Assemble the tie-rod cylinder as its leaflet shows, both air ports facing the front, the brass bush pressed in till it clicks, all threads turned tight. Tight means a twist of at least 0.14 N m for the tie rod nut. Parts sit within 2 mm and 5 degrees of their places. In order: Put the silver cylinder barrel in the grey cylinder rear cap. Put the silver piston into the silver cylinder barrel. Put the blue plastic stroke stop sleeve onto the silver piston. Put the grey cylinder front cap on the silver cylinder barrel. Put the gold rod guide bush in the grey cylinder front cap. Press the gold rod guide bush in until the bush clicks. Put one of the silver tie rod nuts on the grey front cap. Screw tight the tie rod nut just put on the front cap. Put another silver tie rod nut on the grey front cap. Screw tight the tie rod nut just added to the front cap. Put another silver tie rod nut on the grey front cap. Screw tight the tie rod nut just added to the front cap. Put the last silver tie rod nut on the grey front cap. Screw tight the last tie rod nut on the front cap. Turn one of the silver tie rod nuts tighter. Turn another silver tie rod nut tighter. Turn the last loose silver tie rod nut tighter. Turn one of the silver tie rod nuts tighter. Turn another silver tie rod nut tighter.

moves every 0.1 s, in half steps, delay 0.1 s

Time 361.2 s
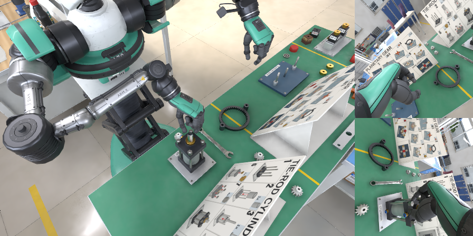C553 R504643345495593463599500487010t514528624i515565626m506542571r490540563l478540556e413603314 L561631406500600500443500582011t515472624i515435625m506457574r490460566l478461559e524594507

R500432500r500501503e504464499 L484492485502498499500
R492422493500502500500t501500500r500500502l500500502e499458498 L465488466503496498500
R464438474504508499500m500501501l500500502 L447482445505496494500
R434466454509514499500 L431478429506496491500
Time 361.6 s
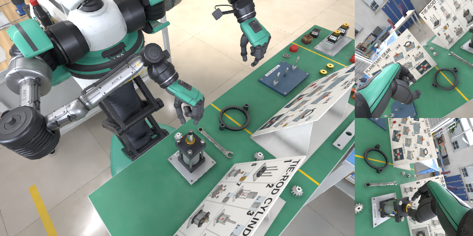C553 R498629342494594465599500483011t515528624i515565626m506543573r490540566l478540559e410596313 L552628397503600502441500581011t515472624i515435625m506457574r490460566l478461559e529595501

R417488441512518499500l501499501 L422480421507494490500
R412498438512520499500 L421486419507494490500e564502384
R412502438510522497500 L423492418507494490500
R412504438512522496500 L424494420507494490500
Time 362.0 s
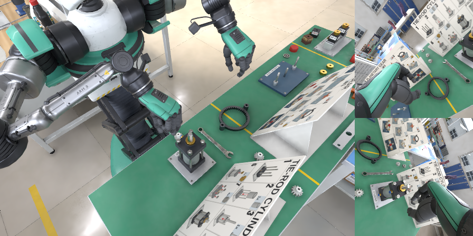C553 R482629330493596473596499471011t515528624i515565626m507544574r490540566l479539560e388598309 L538626382510599507438500578011t515472624i515435625m506457574r490460566l478461559e542596478

R411504439512520496500 L421500419509494491500
R411502439512520496500e382496522 L421500419509496491500
R411502439512520496500 L419500420509496491500e495486348
R411502439510520497500 L419498420507494490500e480466358
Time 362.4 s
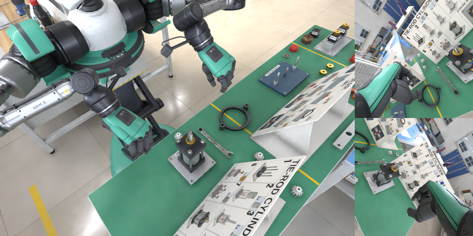C553 R463629317493598483590499457011t515528624i515565626m507544574r490540566l479539560e363598314 L521626365516598514435499576011t515472624i515435625m506457574r490460566l478461559e546595445

R411502439509520496500 L419500420507494490500e462442367
R412500441511520495500 L419500420507496490500e449430379
R413502442511520495500 L419504420509496491500e432424386
R417504441511520495500e456492535 L422506421509496491500e417426397
